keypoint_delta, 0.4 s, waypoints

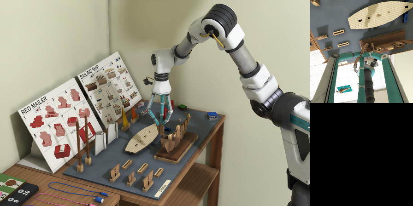R 32 930 1853, -1 100 0, 93 1 36, 1, tips 0 -9 199, 4 4 198, -5 4 198. Base. Camera 1118, 0 41 91, 100 -1 0

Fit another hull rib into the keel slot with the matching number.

R547501559501500486499500516t500514495i484489492m516489492 B500500500
